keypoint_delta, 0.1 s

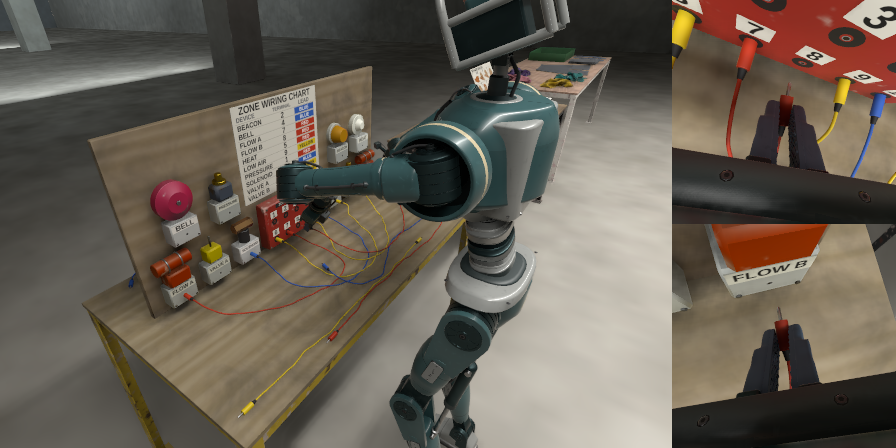R 168 673 1503, -23 83 51, 65 -26 72, 11. L -112 675 1133, -32 85 41, 52 -20 83, 11. Base. Camera 744, -1 51 86, 100 3 0

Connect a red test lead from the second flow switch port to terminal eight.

R497509510502497503486502489 L494512508501500500510496519 B500500500
